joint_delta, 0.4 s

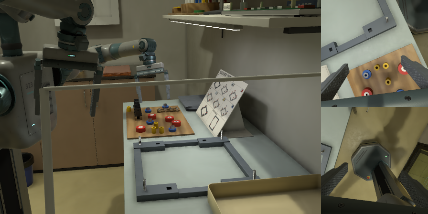R joints 158 42 -131 130 -35 80 -60, 334 -224 356, -21 0 -98, -85 -50 18, 128. L joints 51 91 -40 120 -75 85 -61, 442 467 199, 15 -26 -95, -99 -1 -15, 128. Torso joints 661. Base. Camera 710 -953 594, -16 94 -29, 99 16 -3

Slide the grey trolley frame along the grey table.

R498501501502498498502500 L657458333458467499665500 T502 B500500500
